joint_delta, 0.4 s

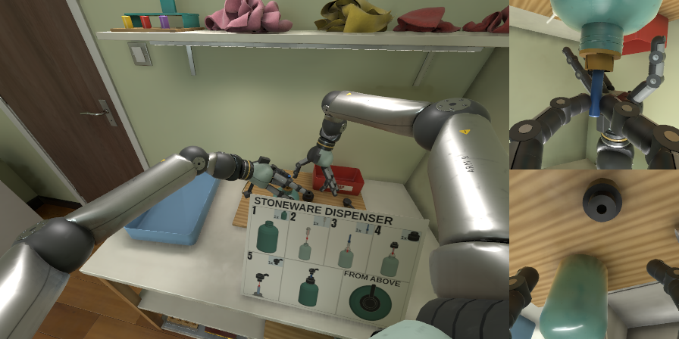R joints 111 48 -126 64 -78 37 -111, 586 -424 129, -7 27 -96, -82 -57 -10, 95, tips 0 -59 145, 23 101 131, 0 54 147, -23 103 129. L joints 76 4 -76 75 -40 11 -25, 549 -299 213, -3 -90 -43, 100 -3 -1, 5, tips 0 13 144, 23 -97 134, 0 -9 146, -23 -94 136. Torso joints 665. Base. Head -20 38. Camera 137 -32 624, 74 -27 -62, -34 -94 0

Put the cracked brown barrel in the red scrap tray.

R497505505495497515505491t500505500i500502498m500494500r500500501 L504501503503497499504495t500492497i500508506m500513495r500509506 B500500500 E501500
